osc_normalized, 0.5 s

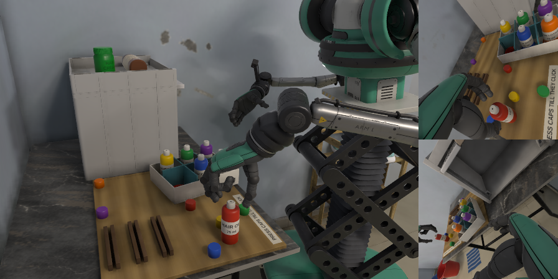R 305 -161 834, -4 98 -20, 93 -3 -37, 96, tips 15 -12 123, 21 106 124, 4 106 125, -13 107 122, -28 104 102. L 439 344 811, 0 0 -100, -87 50 0, 46, tips 15 -16 124, 24 -77 126, 6 -77 125, -10 -40 66, -22 -39 59. Base. Camera 529 879 1146, -8 -93 -37, -100 8 1

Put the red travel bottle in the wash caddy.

[0.000, 0.000, 0.000, 0.000, 0.000, 0.000, -1.00, 0.000, 0.000, 0.000, 0.000, 0.000, 0.000, 0.000, 0.000, 0.000, 0.000, 0.000, 0.000, 0.000, 0.000, 0.000, 0.002, -0.001, -0.166, 0.000, 0.000, 0.000, 0.05, 0.000, 0.000, 0.000, 0.000, 0.000, 0.000, 0.000, 0.000, 0.000, 0.000, 0.000, 0.000, 0.000, 0.000, 0.000, 0.000, 0.000, 0.000]
